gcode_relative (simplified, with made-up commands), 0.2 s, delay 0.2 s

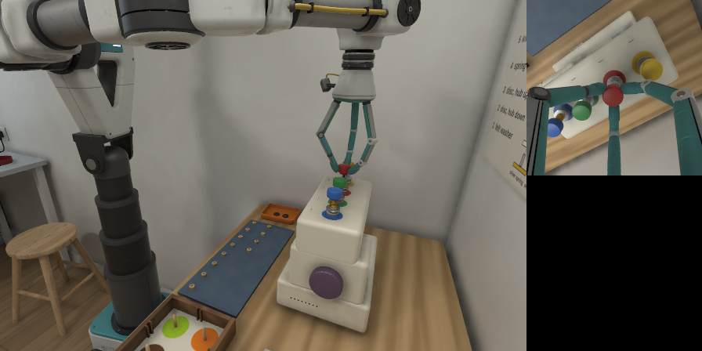R 667 -62 293, 0 0 -100, 96 27 0, 21, tips 0 -18 199, 14 8 199, -14 8 199. Base. Camera 615 -671 500, -20 91 -36, 98 22 1

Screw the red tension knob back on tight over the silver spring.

G91 G1 X0.2 Y-0.7 Z-2.6 A0.0 B0.0 C0.0 S6.6
